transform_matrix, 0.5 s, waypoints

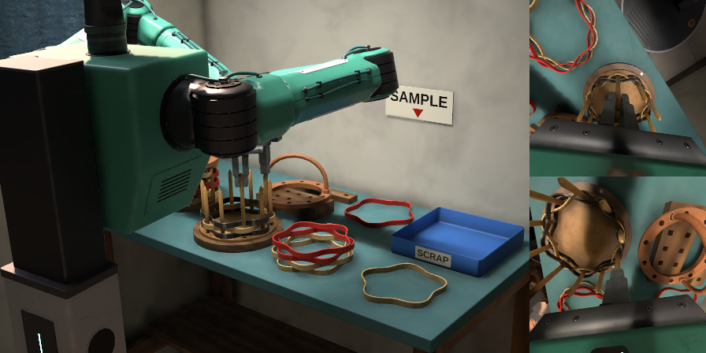R 564 24 159, 0 -1 -100, 98 19 0, 0. L 430 -1 171, 0 0 -100, -58 82 0, 9. Base. Camera -890 -1016 746, 77 55 -32, 57 -82 -4
right matrix: -0.191 0.982 0.005 0.564 0.981 0.191 -0.008 0.024 -0.009 0.003 -1.000 0.159; gripper: 0.000
left matrix: -0.817 -0.576 -0.001 0.430 -0.576 0.817 -0.003 -0.001 0.003 -0.002 -1.000 0.171; gripper: 0.009
base: 0.000 0.000 0.000

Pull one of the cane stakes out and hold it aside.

right matrix: -0.190 0.982 0.002 0.563 0.982 0.190 -0.010 0.023 -0.011 0.000 -1.000 0.149
left matrix: -0.824 -0.567 0.000 0.430 -0.567 0.824 -0.004 0.001 0.003 -0.003 -1.000 0.265; gripper: 0.000
